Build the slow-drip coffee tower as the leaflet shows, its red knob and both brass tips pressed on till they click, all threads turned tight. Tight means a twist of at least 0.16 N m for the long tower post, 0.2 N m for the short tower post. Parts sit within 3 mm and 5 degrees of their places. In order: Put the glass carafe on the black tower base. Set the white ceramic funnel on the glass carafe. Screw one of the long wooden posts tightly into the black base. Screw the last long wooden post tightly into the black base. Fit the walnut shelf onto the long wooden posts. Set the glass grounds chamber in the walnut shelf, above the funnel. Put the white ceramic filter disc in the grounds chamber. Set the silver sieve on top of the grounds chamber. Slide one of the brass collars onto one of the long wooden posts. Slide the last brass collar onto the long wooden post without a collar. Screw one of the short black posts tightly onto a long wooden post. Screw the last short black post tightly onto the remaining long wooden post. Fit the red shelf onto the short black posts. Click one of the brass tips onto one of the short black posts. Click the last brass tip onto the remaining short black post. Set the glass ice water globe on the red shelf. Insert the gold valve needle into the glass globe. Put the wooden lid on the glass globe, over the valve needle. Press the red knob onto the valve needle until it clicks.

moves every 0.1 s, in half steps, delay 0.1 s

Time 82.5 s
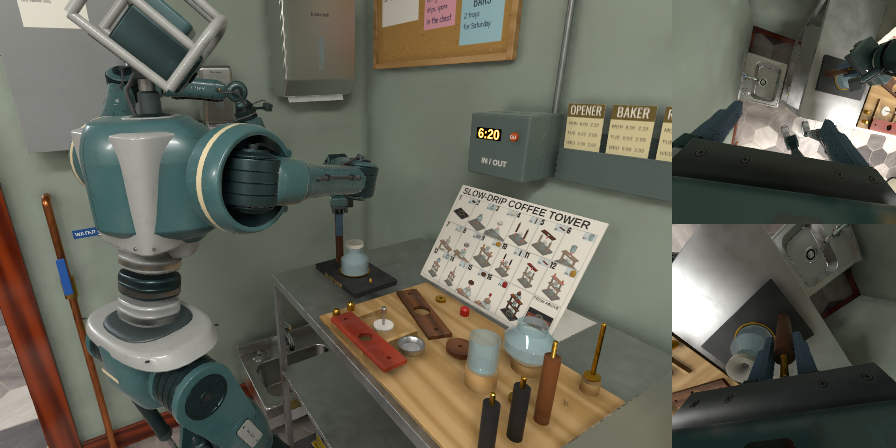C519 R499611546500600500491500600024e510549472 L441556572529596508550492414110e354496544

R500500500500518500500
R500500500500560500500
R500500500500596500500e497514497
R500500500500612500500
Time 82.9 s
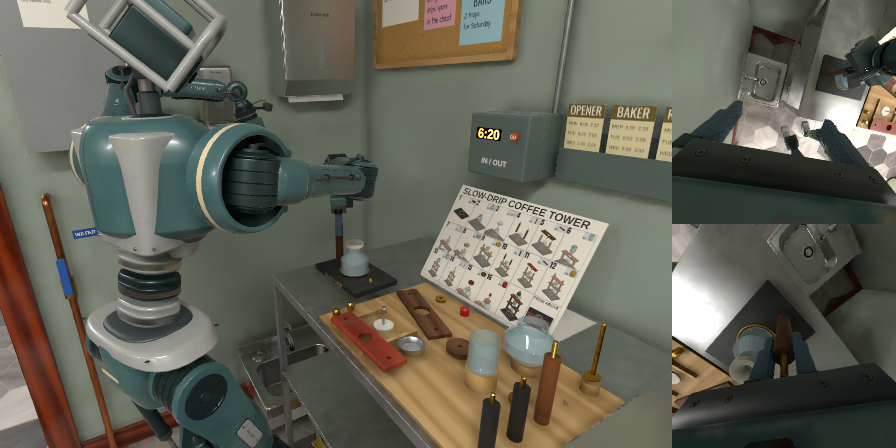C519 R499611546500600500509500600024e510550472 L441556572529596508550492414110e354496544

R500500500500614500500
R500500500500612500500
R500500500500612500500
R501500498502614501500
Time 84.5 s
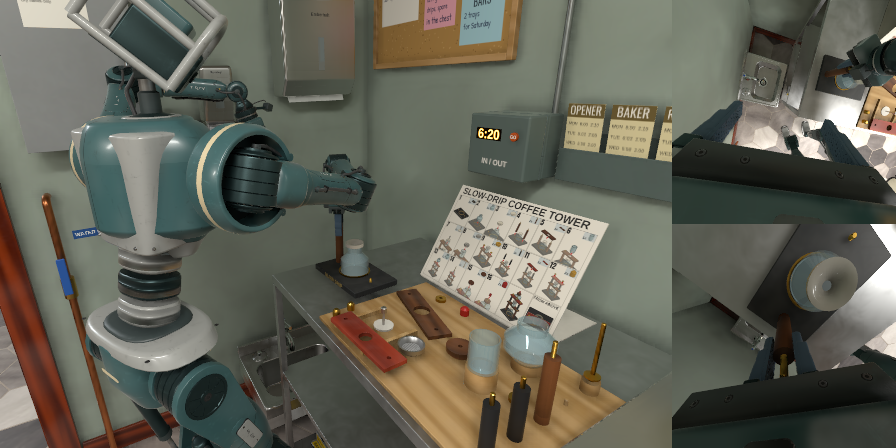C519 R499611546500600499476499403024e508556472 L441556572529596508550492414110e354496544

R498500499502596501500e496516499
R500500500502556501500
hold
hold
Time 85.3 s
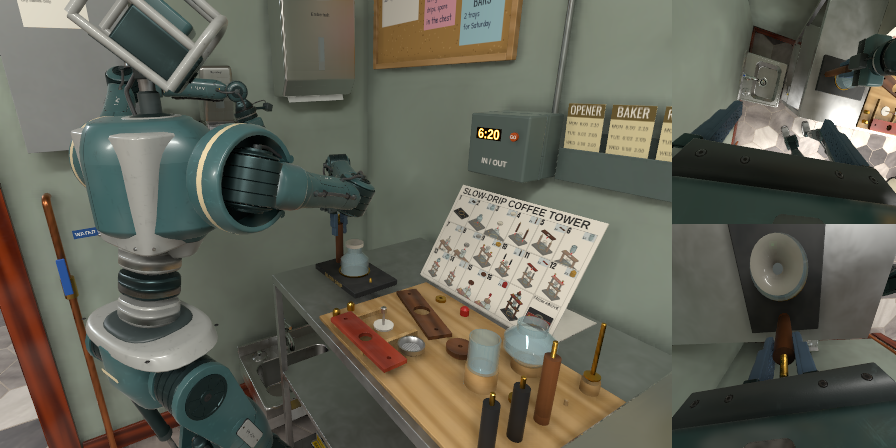C519 R499611546500600500423499437029e507558471 L441556572529596508550492414110e354496544

hold
R500490500
R500464500
R500438500
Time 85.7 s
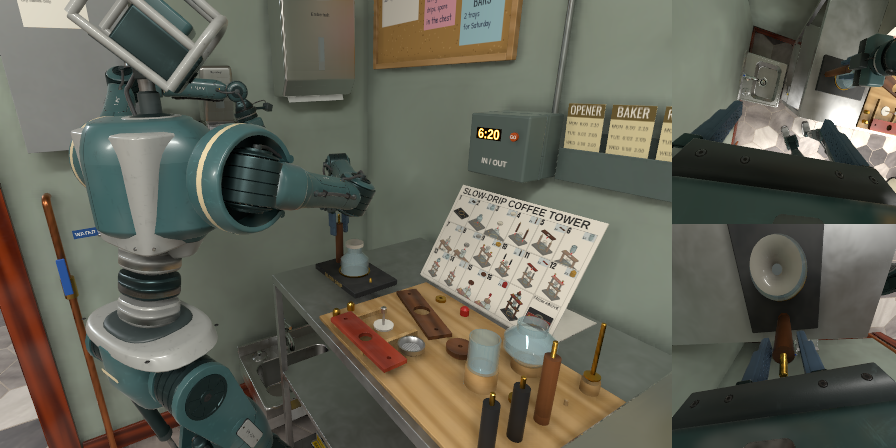C519 R499610546500600500422500437036e507558471 L441556572529596508550492414110e354496544

R498422499
R502422494500498500500
R509438482500492500500
R521458460500482500500
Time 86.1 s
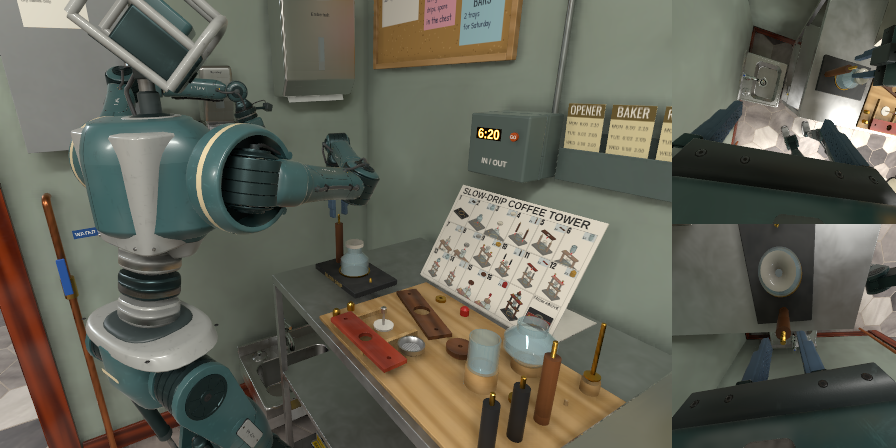C519 R500594545500600500423500436036e509552472 L440556572529596508550492414110e354496544

R537468431500470500500
R549474409500462500500e579492422
R554478398498456499500e583474406
R555482393498454499500e579458397
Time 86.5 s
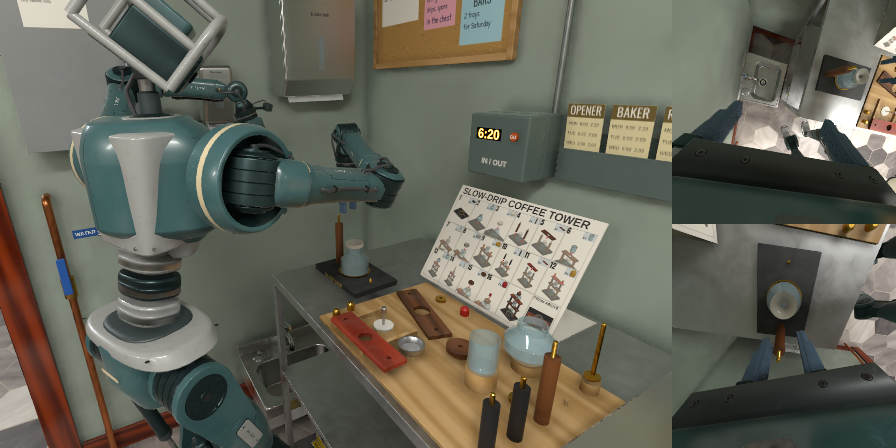C519 R506588532500600501436501423036e521550461 L441556572529596508550492414110e354496544

R556484391498454501500e568464392
R556486391498452501500
R555488393498452501500
R557490393499452502500
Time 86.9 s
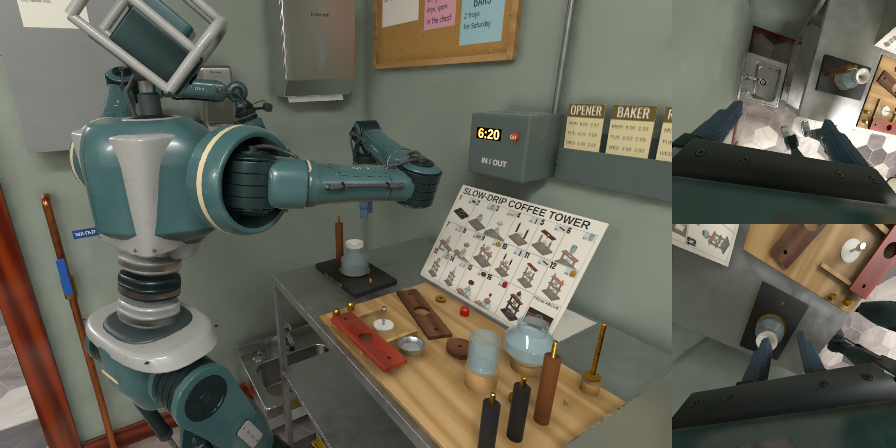C519 R519584507500600500470500405036e536544439 L441556572529596508550492414110e354497544

R557492393500454500500
R557492393498454499500
R555492393498454499500
R555492395498454499500
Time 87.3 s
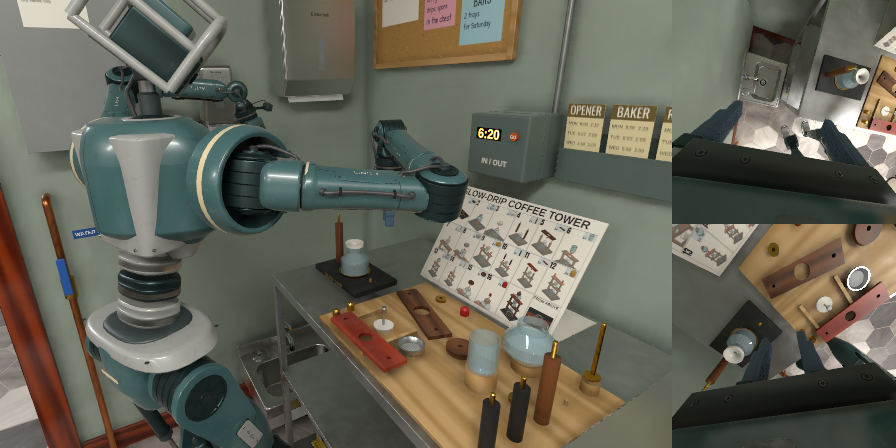C519 R530582487500600500500500400036e541543414 L441556572529596508550492414110e354497544

R555494393500452500500
R555494393500452500500
R557496393500454500500
R557496395498454499500
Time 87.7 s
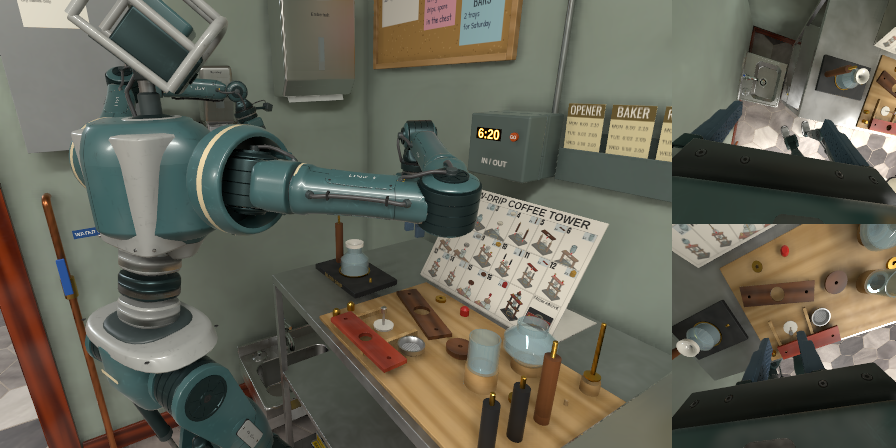C519 R542580464500600500533500406036e538540390 L441556572529596508550492414110e354497544

R557496395498452499500
R557496395500452500500
R555498393500452500500
R555500393501452498500
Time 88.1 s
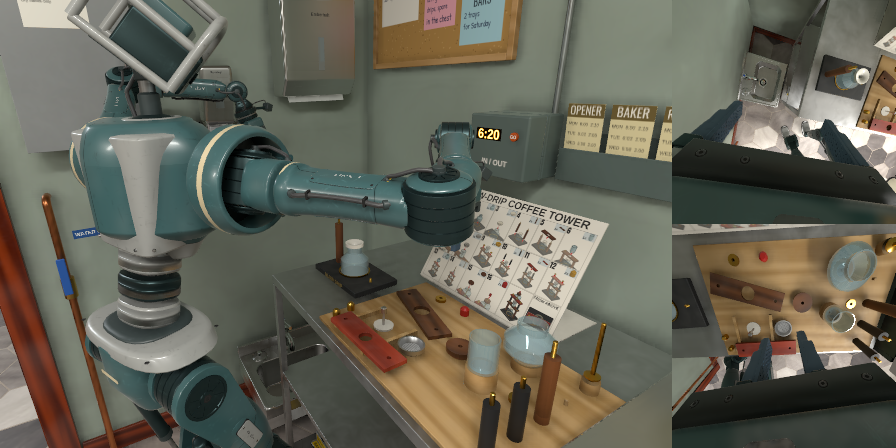C519 R554580441499600500563500422036e530535371 L441556572529596508550492414110e354497544

R557502393501452498500
R557502393498452499500
R557504393498452499500
R555506395501454498500e471494470
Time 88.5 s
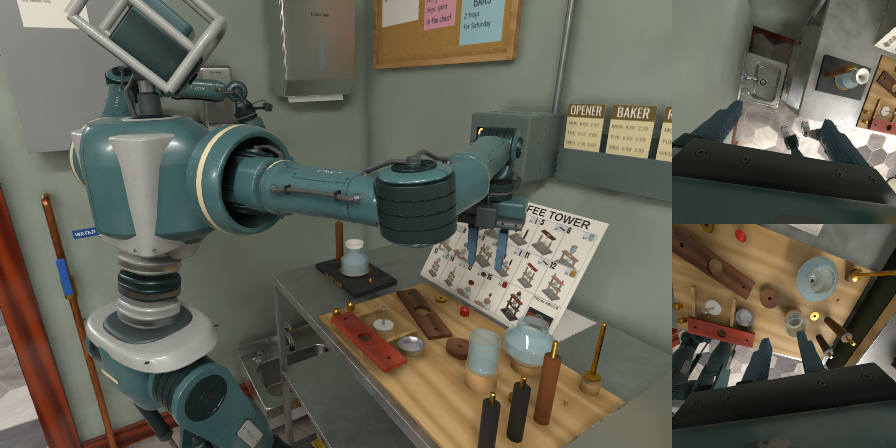C519 R567580416500600500588500452036e521530359 L441556572529596508550492414110e354497544

R555508393501454498500
R554512396501454498500
R550518404498456499500
R541522424498464499500
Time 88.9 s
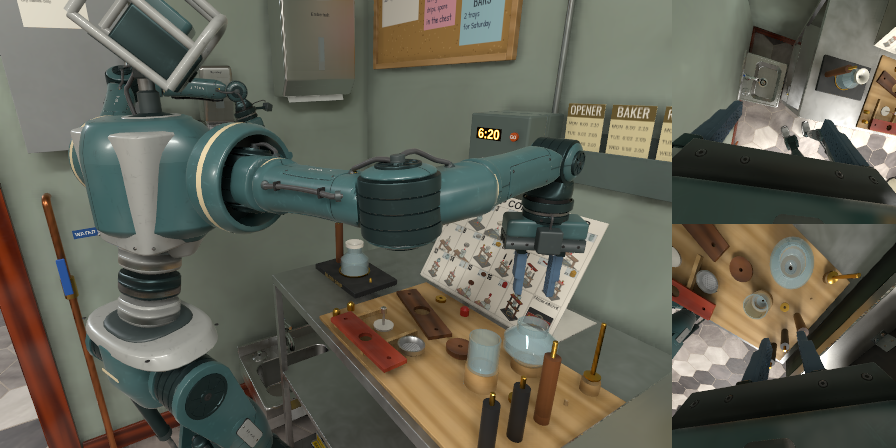C519 R578582393500600501599500483036e515529354 L441556572529596508550492414110e354496544

R525528453498478499500
R512530478498488499500
R503524495
R502514501
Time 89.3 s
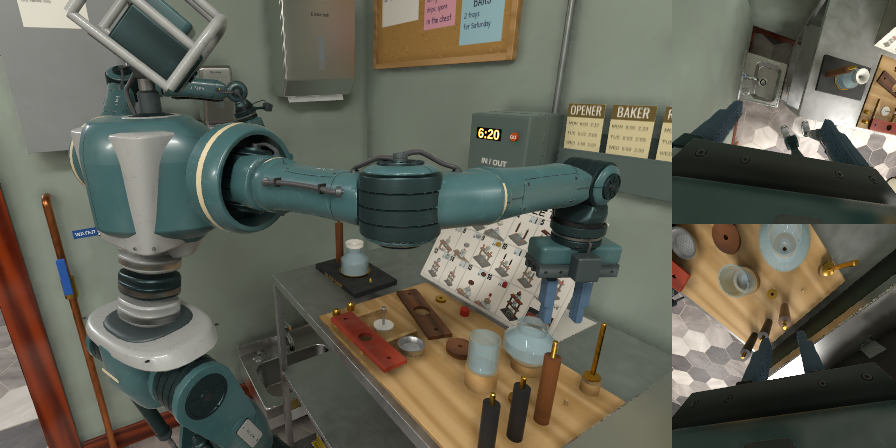C519 R583587384500600500600500498036e515528354 L441556572529596508550492414110e354496544

hold
hold
hold
R499520502
R501540502502500499500
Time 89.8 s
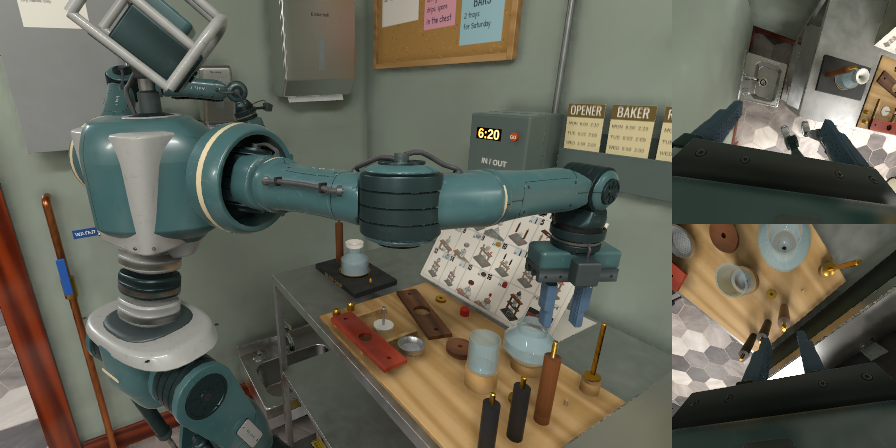C519 R583589384500600500600500498036e515529354 L441556572529596508550492414110e354496544

R501560502
R501570502
R499576502
R500574500
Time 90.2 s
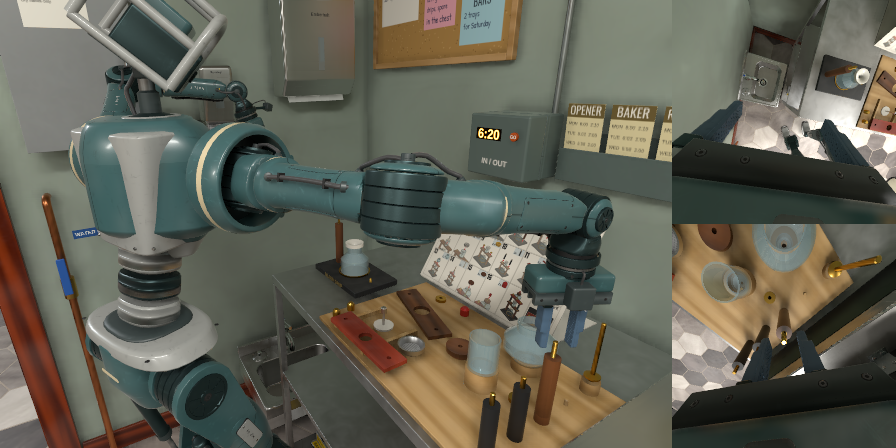C519 R583598385500600501600500498036e517529355 L441556572529596508550492414110e354496544

R500554500
R500532500
R500516500
R500508500
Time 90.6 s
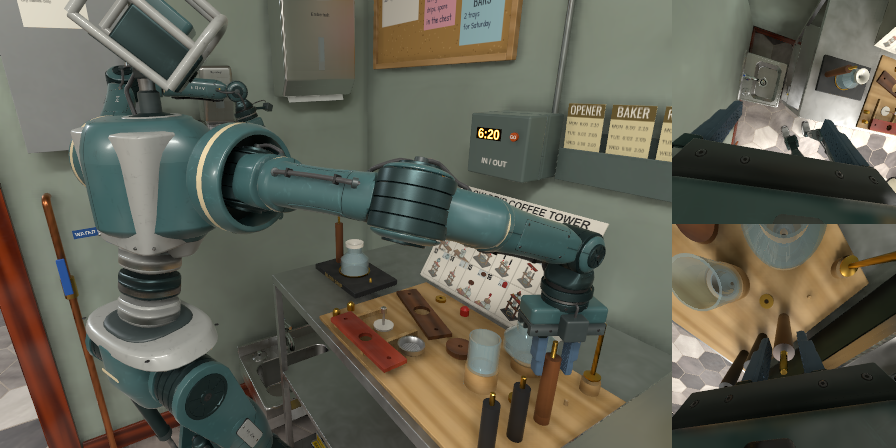C519 R584612385500600501600500498036e519530357 L441556572529596508550492414110e354496544

hold
hold
R499500502500500500477
hold
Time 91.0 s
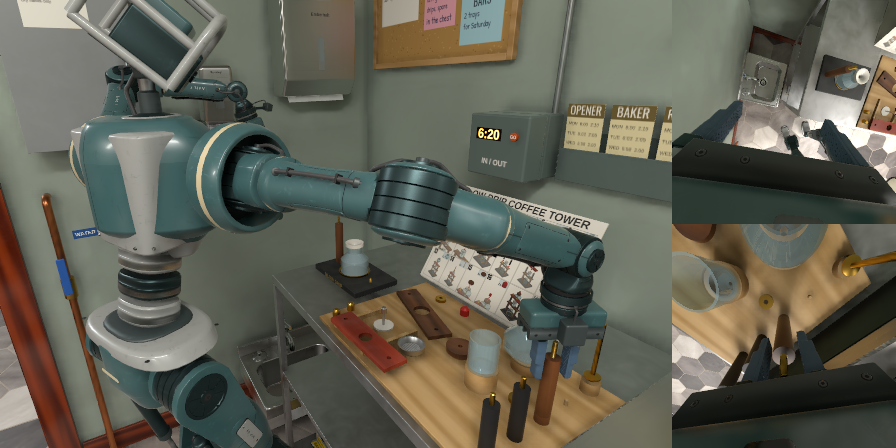C519 R584613385500600501600500498036e519530357 L441556572529596508550492414110e354496544

R500500500
hold
hold
hold
R500472500e494504492
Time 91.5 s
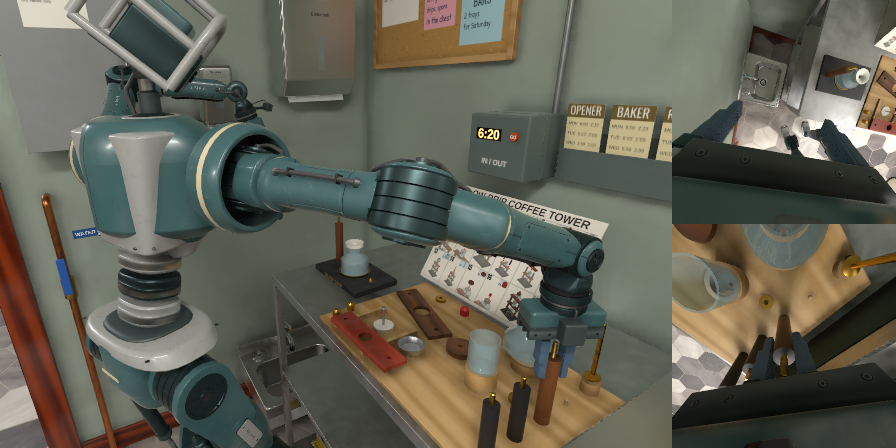C519 R584613385500600501600500498024e519530357 L441556572529596508550492414110e354496544

R499442502
R496408509500496500500
R489388518500488500500
R477390541500476500500
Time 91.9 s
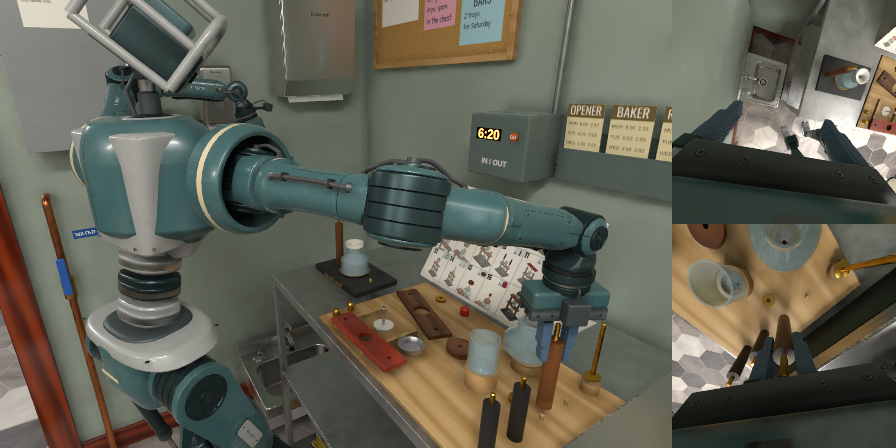C519 R583605385500600501600500498024e517530355 L441556572529596508550492414110e354496544

R467404564500466500500
R460426582500456500500
R453444591499450502500e519512515
R450462596499448502500
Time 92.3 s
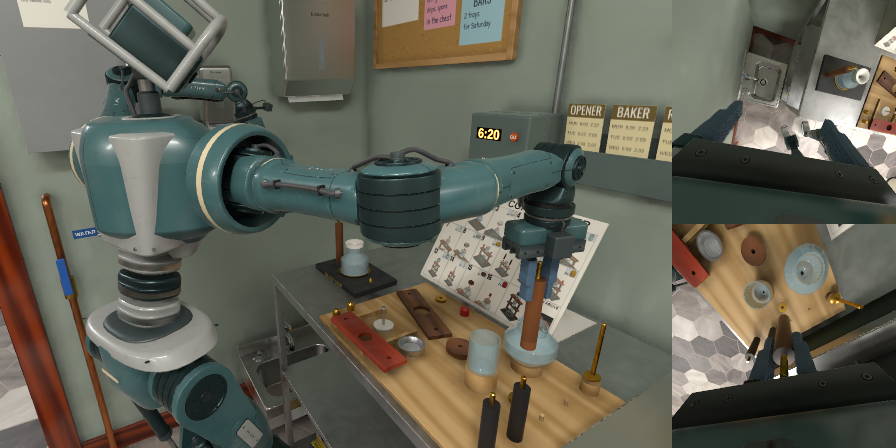C519 R578583395501600501598499518024e515528354 L441556572529596508550492414110e354496544

R451474599500446500500
R449486600500444500500
R448494602500444500500
R448500602499446502500
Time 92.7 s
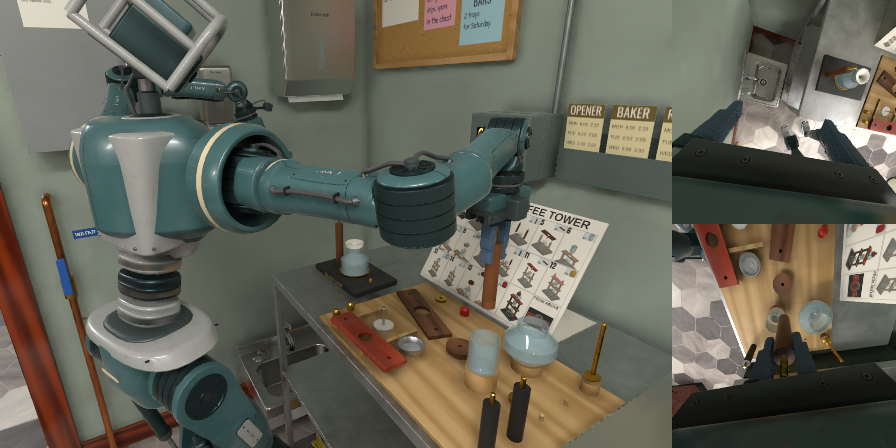C519 R568576416500600500584499554024e521531359 L441556572529596508550492414110e354496544

R449504600501446502500
R449506600502446501500
R449510600500444500500
R448514602500444500500
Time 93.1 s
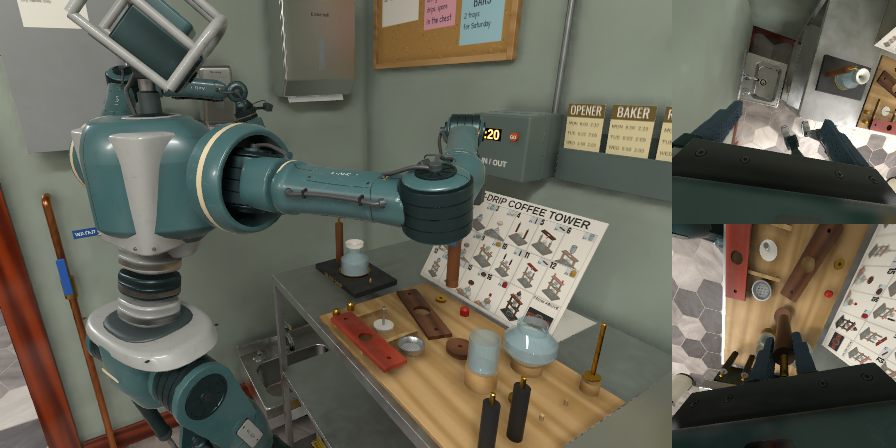C519 R555576440500600500551500586024e530534371 L441556572529596508550492414110e354496544

R449518600500446500500
R449520598502446501500e531518587
R449524598502446501500e525518592
R451526601500446500500e521514592
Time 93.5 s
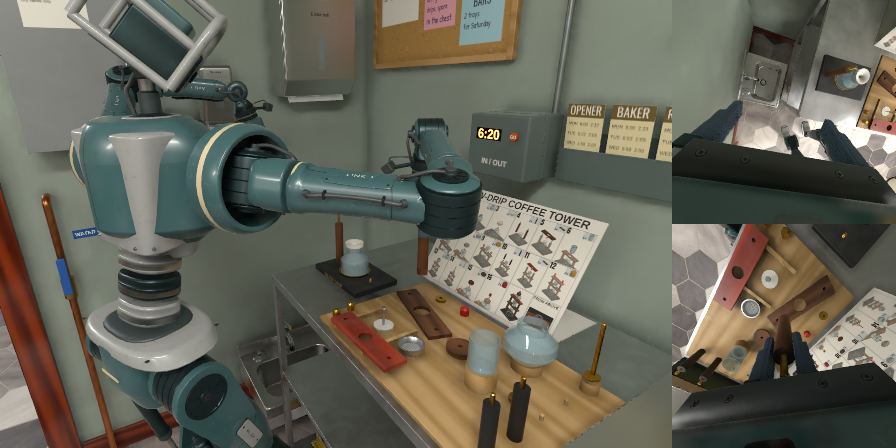C519 R545580461499600500513500599024e538539388 L441556572529596508550492414110e354496544

R451530599500448500500e514518595
R451530599500448500500
R450536596500448500500
R450540594502448501500
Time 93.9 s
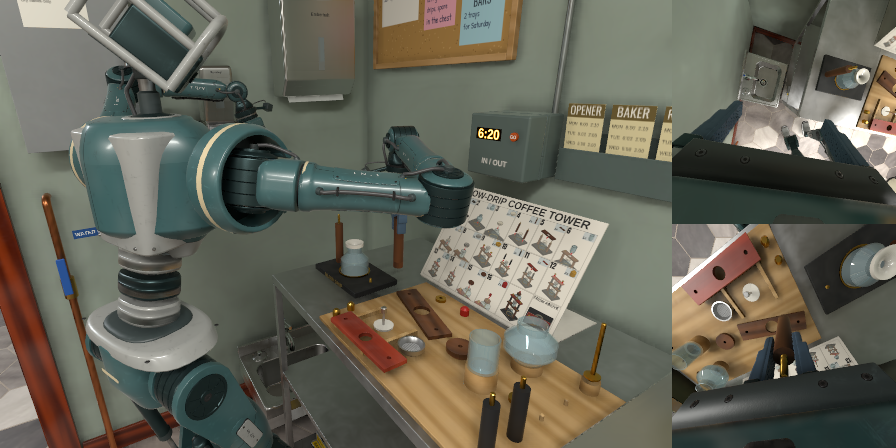C519 R534586483499600499474500596024e541543409 L441556572529596508550492414110e354496544

R453542593502448499500
R457546586501452498500
R462548573500460500500
R478548546502476501500
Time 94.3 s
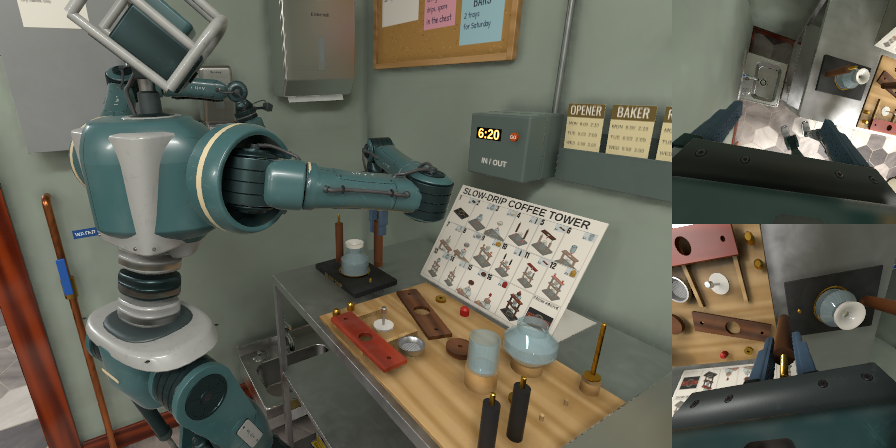C519 R524595502499600499440500580024e538548430 L441556572529596508550492414110e354496544

R490542522502488501500
R498530506
R500518500
R501508498
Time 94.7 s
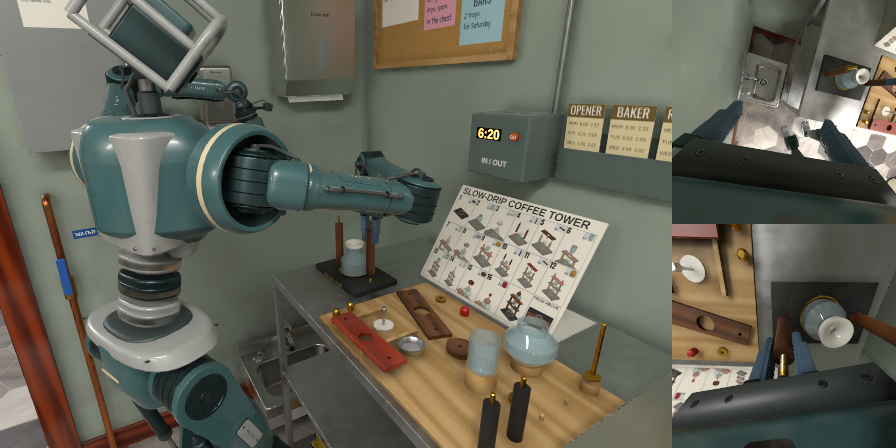C519 R521604509499600499430500572024e535551436 L441556572529596508550492414110e354496544

hold
R500500500
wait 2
R499502502
R499506502
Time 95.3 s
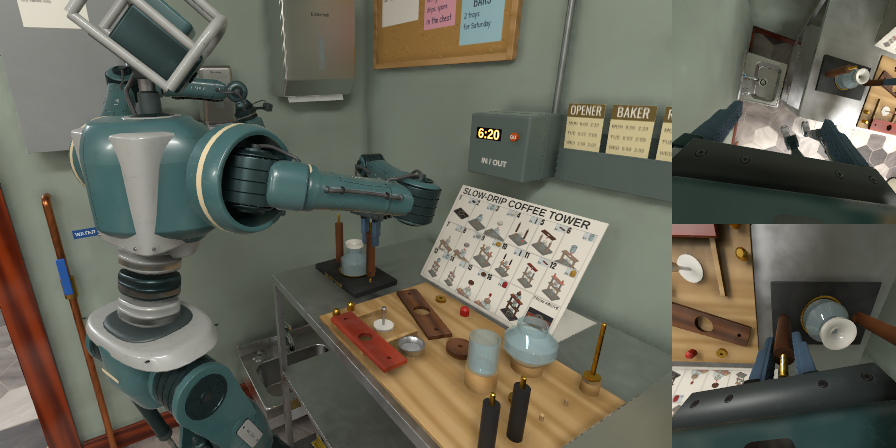C519 R521605509499600499431500572024e535552436 L441556572529596508550492414110e354496544

R501510502
R501510502
R500510500
R500508500
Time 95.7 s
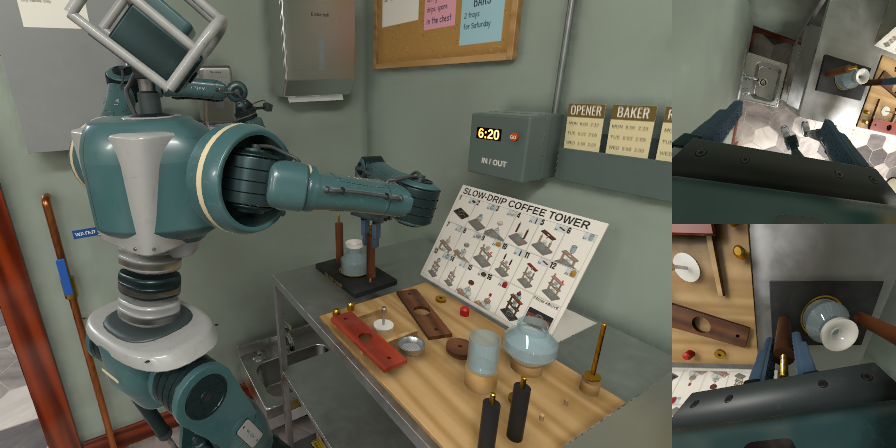C519 R521607509499600499431500572024e535553436 L441556572529596508550492414110e354496544

R500508500
R500510500
R500510500
R500510500
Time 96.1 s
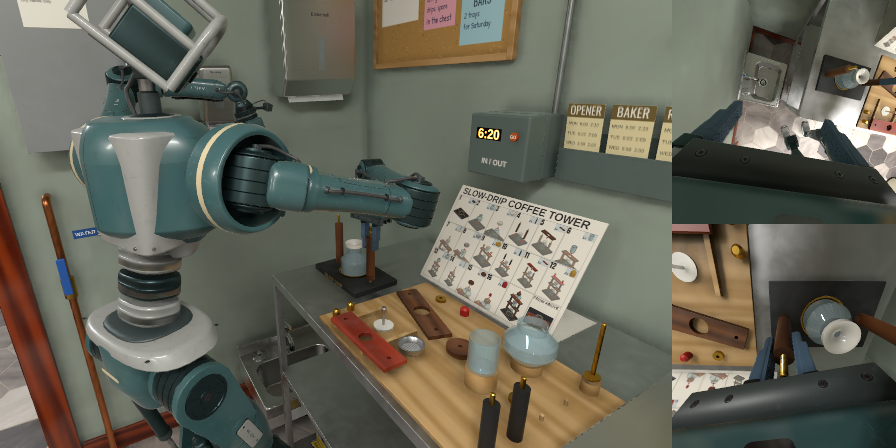C519 R521609509499600499431500572024e535553436 L441556572529596508550492414110e354496544

R500510500
R500510500
hold
R500500500
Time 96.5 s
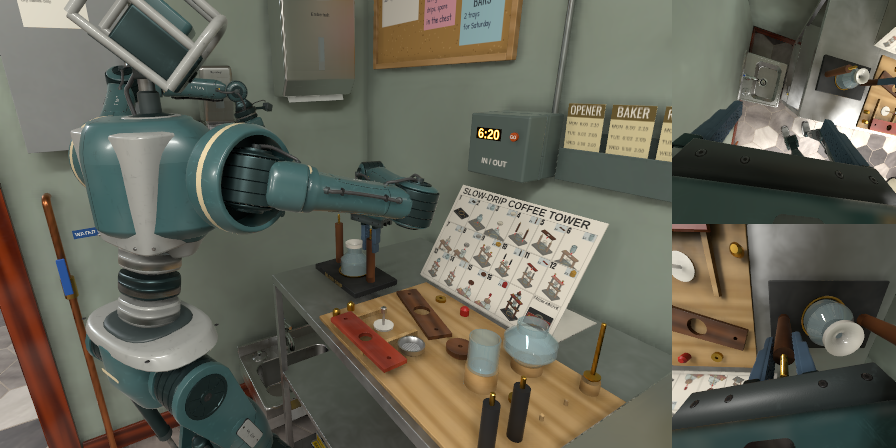C519 R521610509499600499431500572024e535554436 L440556572529596508550492414110e354496544

hold
hold
hold
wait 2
R498500499500546500500
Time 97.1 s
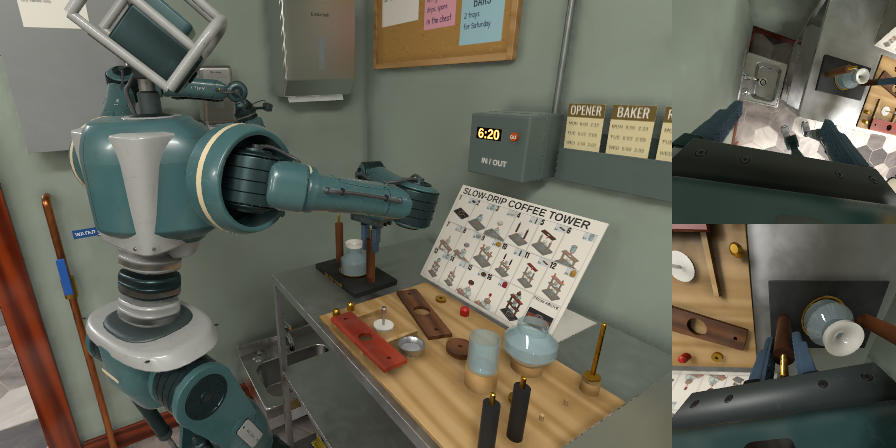C519 R521610509499600499431500572024e535554436 L441556572529596508550492414110e354496544

R498502499499592502500
R500502500499612502500
R500502500499612502500
R501502498499614502500
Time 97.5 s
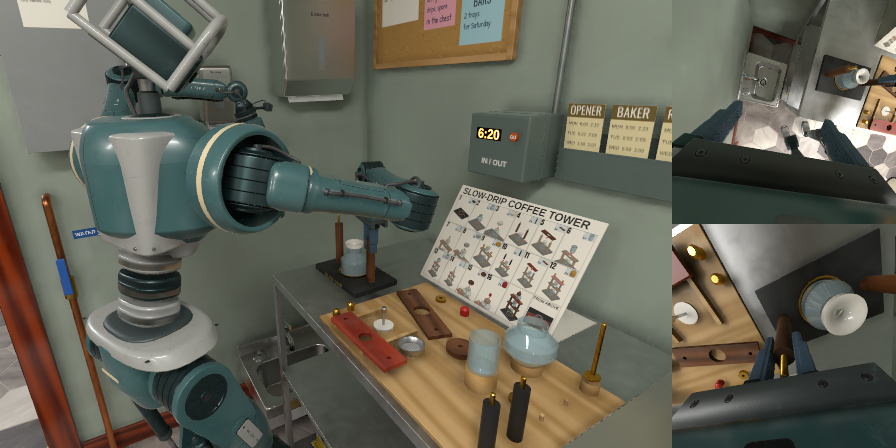C519 R521610509499600500476500597024e534555436 L441556572529596508550492414110e354496544

R501502498500614500500
R501502498500614500500
R501502498499614502500
R499502498500614500500
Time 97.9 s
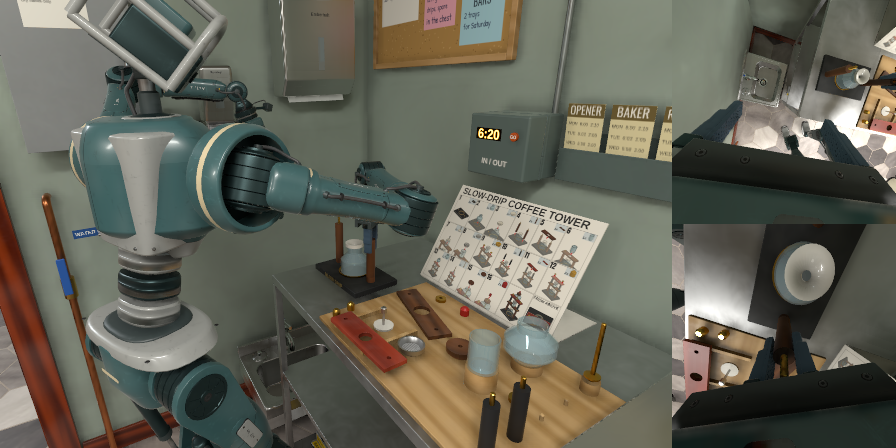C519 R521610509499600500547500588024e534558436 L440556572529596508550492414110e354496544

R499502498500614500500
R499502498500614500500
R499502498500612500500
R499502498500612500500
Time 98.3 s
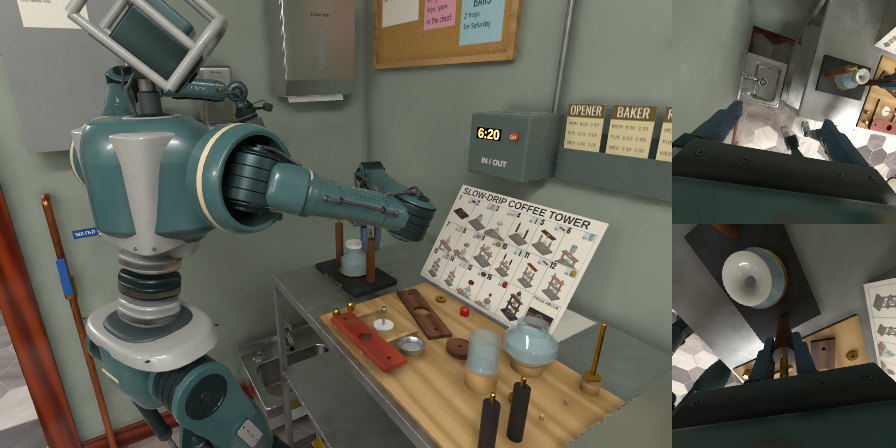C519 R521610510500600500599500515024e533560436 L441556572529596508550492414110e354496544

R499502498500614500500
R499502498500614500500
R499502498500614500500
R497502497500614500500
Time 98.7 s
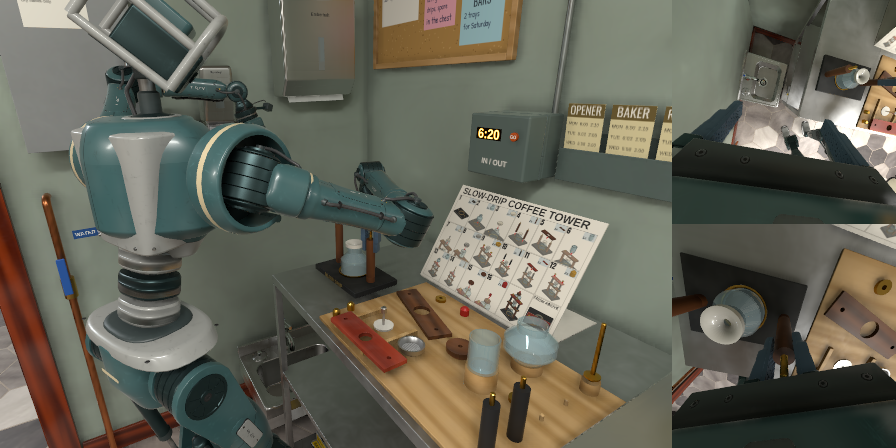C519 R521610509501600500578499437024e532563436 L441556572529596508550492414110e354496544

R497502497500614500500
R497502497500612500500e487526503
R497502497500612500500
R497502497500614500500e496508501
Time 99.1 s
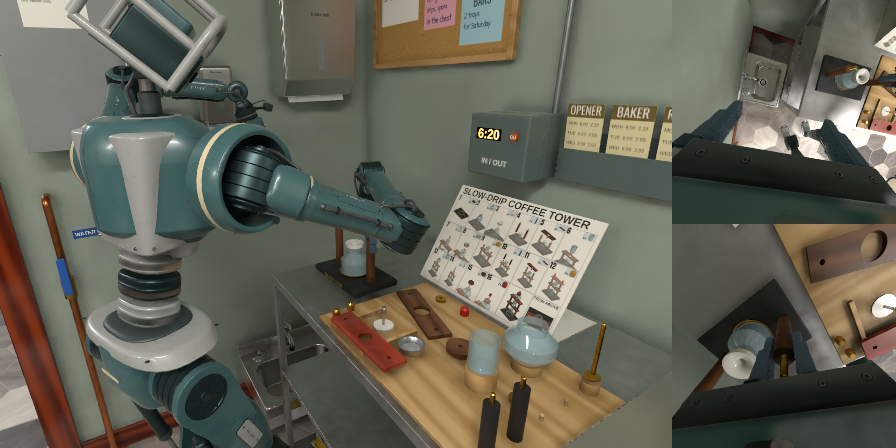C519 R521610509501600499506499400024e530567436 L441556572529596508550492414110e354496544

R496502499500614500500
R496502499500614500500
R496502499500606500500
R498502499500566500500
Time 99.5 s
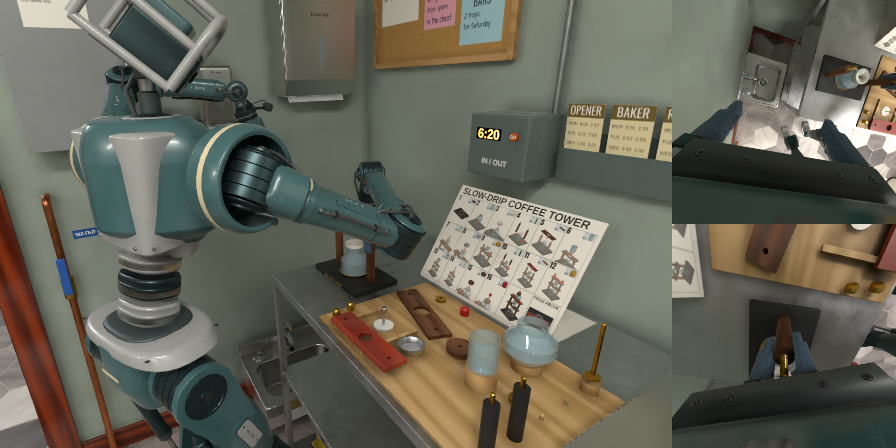C519 R521610509501600499430499428024e528570437 L441556572529596508550492414110e354496544

R498502499500524500500
R498502499500504500500
hold
R500500500
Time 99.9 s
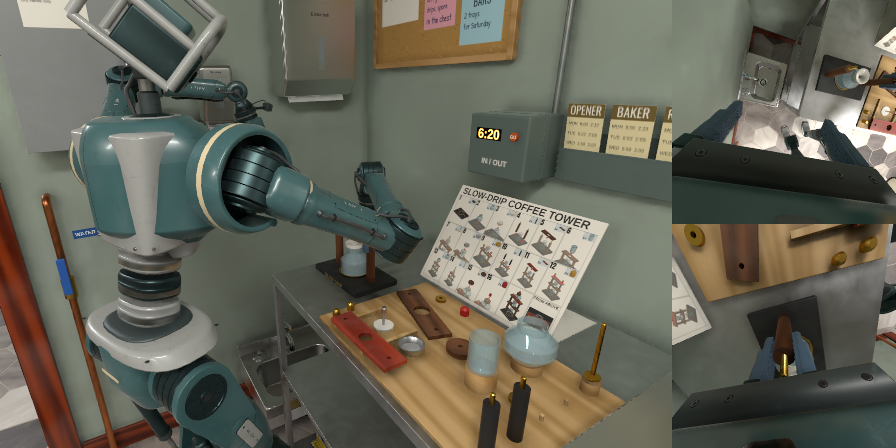C519 R521610509500600498412499452024e527571437 L441556572529596508550492414110e354496544

hold
hold
hold
R500500500500500500511
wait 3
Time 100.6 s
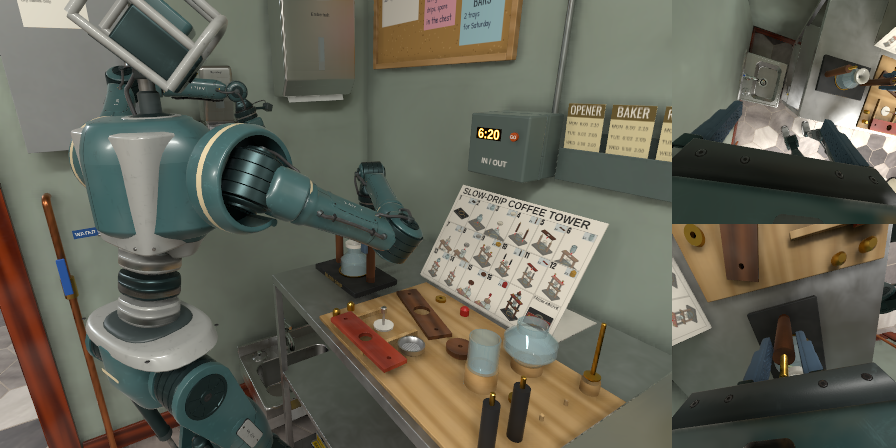C519 R521611509500600498412499452035e527571437 L441556572529596508550492414110e354496544

R500500500500496500500
R500500500500460500500
R498500499500414500500
R498500499500388500500
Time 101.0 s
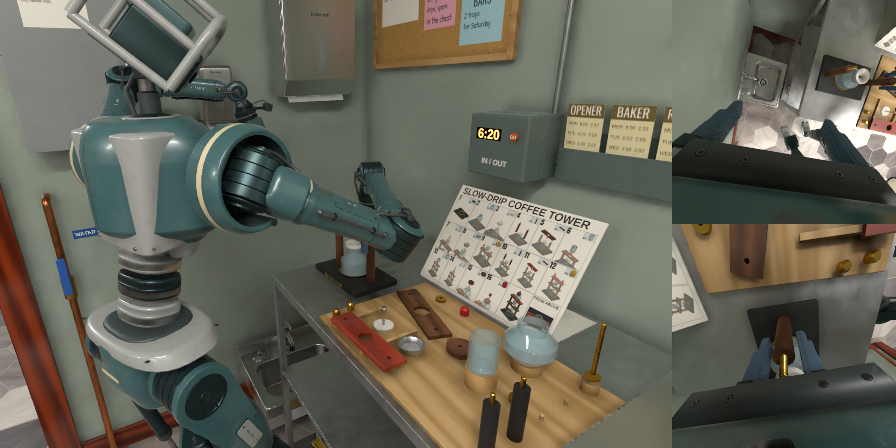C519 R521610509500600499424499435035e528571437 L441556572529596508550492414110e354496544

R500500500500380500500
R502500501500380500500
R500500500500380500500
R500500500500380500500
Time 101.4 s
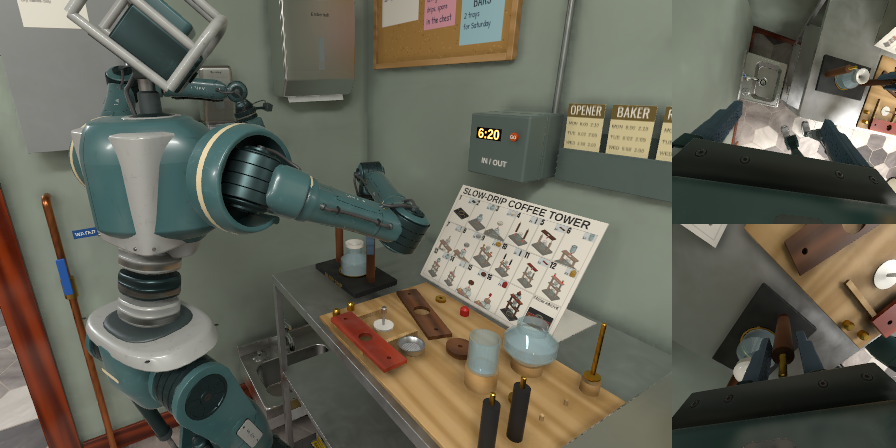C519 R521611509501600499500499400035e530566436 L441556572529596508550492414110e354496544

R500500500500380500500
R500502500500380500500
R499500502502378501500
R500500500500378500500
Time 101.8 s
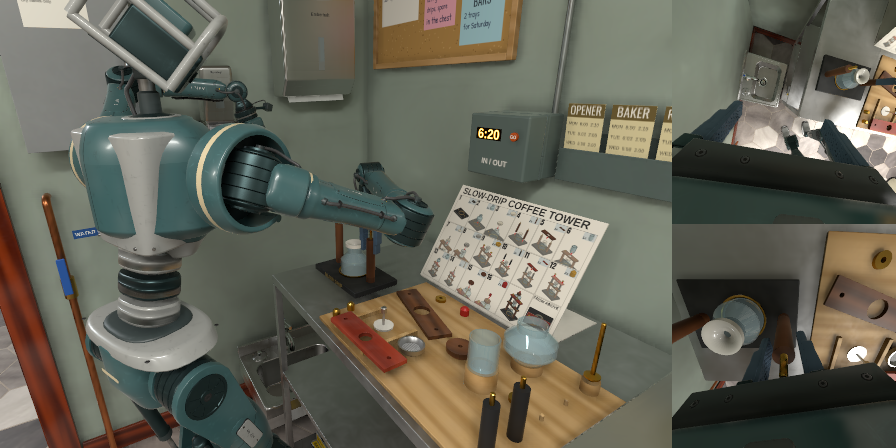C519 R521611509501600500569499428035e532562436 L441556572529596508550492414110e354496544

R500500500500380500500
R500500500500380500500
R500498500500380500500
R500500500500380500500
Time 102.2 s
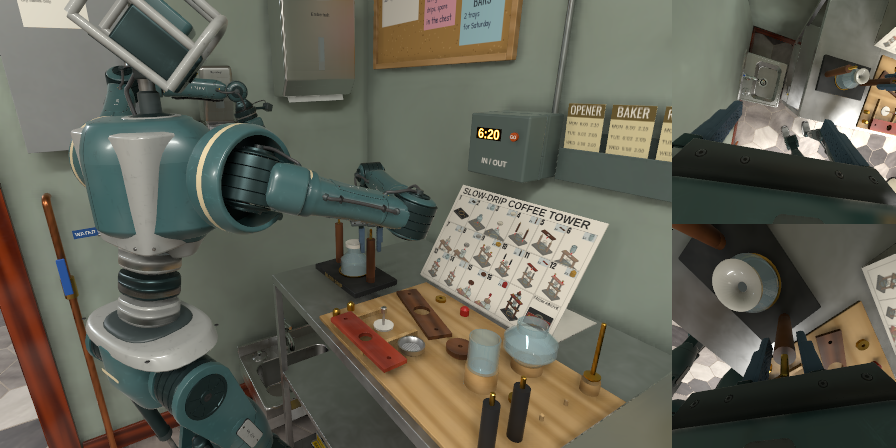C519 R521611509500600500600500508035e533559435 L441556572529596508550492414110e354496544

R500500500500380500500
R500500500502380501500
R500500500500380500500
R500500500500380500500
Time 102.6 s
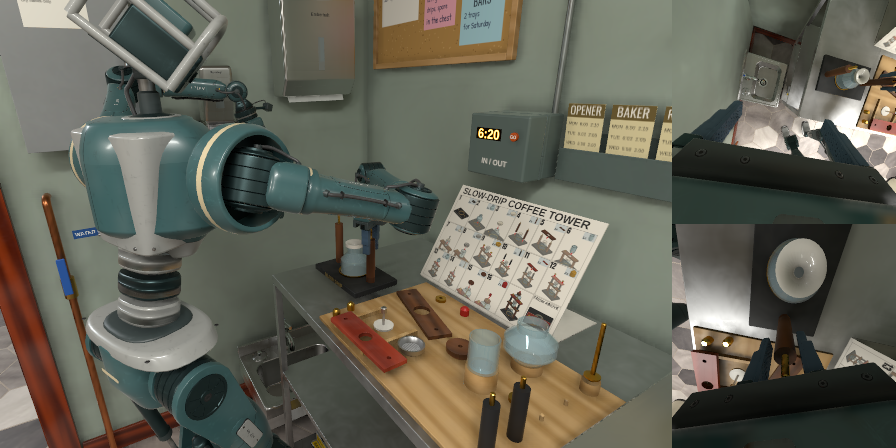C519 R521611509499600501548500588035e534556435 L441556572529596508550492414110e354496544

R500500500500380500500
R501500498500380500500
R500500500500382500478
R500500500500418500500
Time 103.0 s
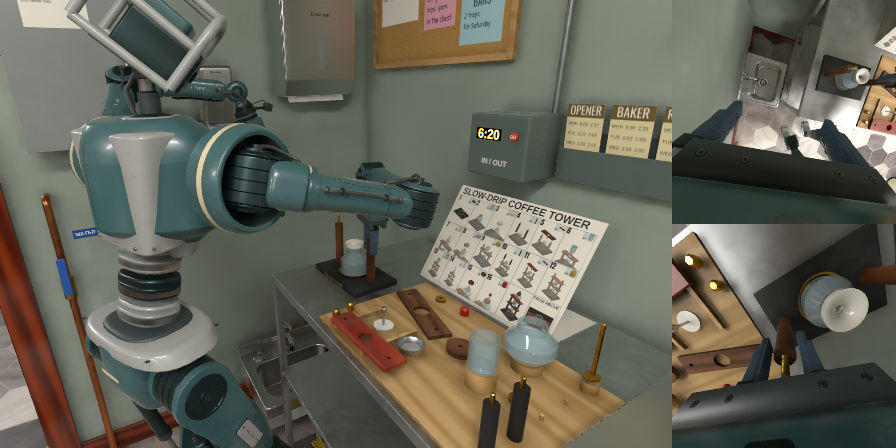C519 R521611509499600500464500593033e535554436 L441556572529596508550492414110e354496544

R500500500500466500500
hold
R500500500500502500500
R500500500500540500500
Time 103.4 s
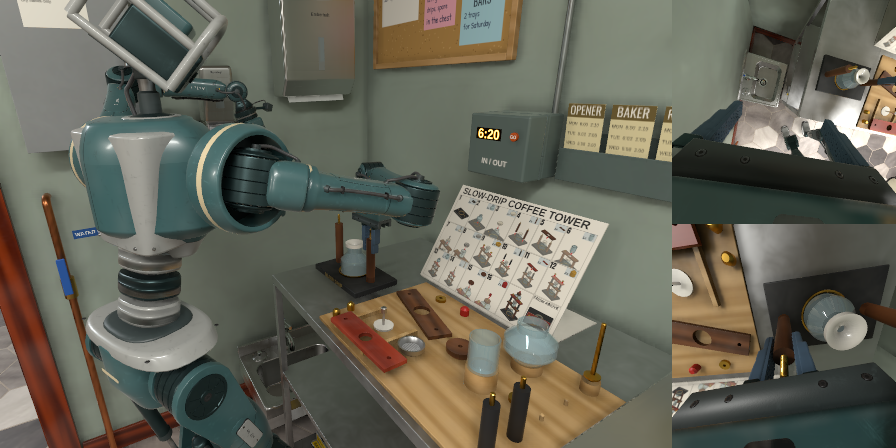C519 R521611509499600499441500581024e535553436 L441556572529596508550492414110e354496544

R500500500500588500500
R500500500500616500500
R501500498500622500500
R501500498500624500500
